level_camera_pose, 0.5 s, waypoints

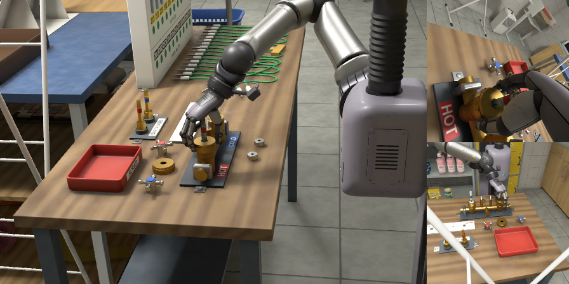R -55 616 1244, 1 100 0, -93 1 -37, 46, tips 13 9 105, 20 68 105, 5 68 105, -8 36 47. Base. Camera 1495, -3 44 90, 100 6 0
R486654561501600500407501463046t500500500i500500500m500500500r500500500 B500500500

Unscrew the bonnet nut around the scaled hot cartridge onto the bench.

R486654561500600501495501400031t502525495i499487498m500489498
